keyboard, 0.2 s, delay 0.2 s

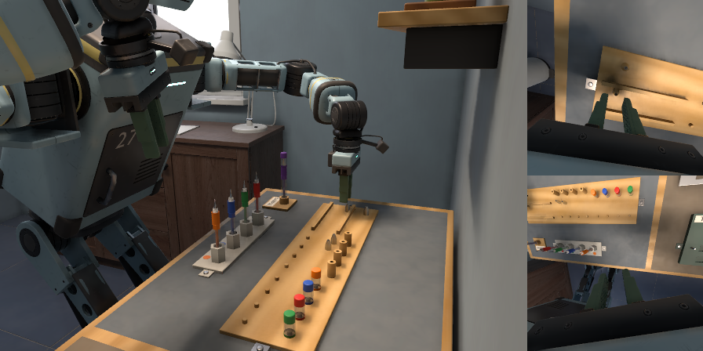R -161 132 593, 10 97 22, -16 24 -96, 26. L 202 371 1007, 0 100 0, -40 0 -91, 26. Base. Camera 414, -1 30 96, 100 2 0

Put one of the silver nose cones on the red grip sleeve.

L> f12
